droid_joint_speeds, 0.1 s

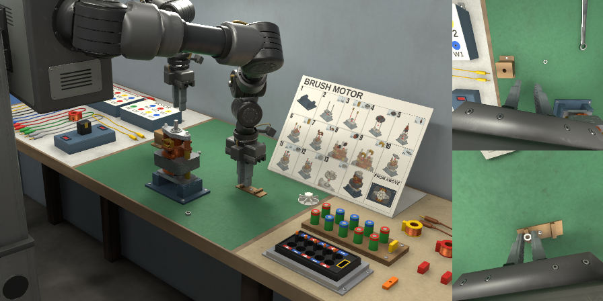R joints 80 11 -124 75 -53 -1 -32, 536 -150 903, 0 0 -100, 15 -99 0, 15. L joints 93 20 -116 91 -65 2 -23, 540 179 1033, 0 1 -100, -7 -100 -1, 26. Torso joints 928. Base. Camera -483 -1360 1678, 57 72 -40, 79 -61 1

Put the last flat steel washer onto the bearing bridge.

[0.09, 0.04, 0.04, 0.13, -0.08, 0.00, 0.06, 0.89, 0.00, 0.00, 0.00, 0.01, 0.00, 0.00, 0.00, 0.76, 0.000, 0.000, 0.000, 0.00]
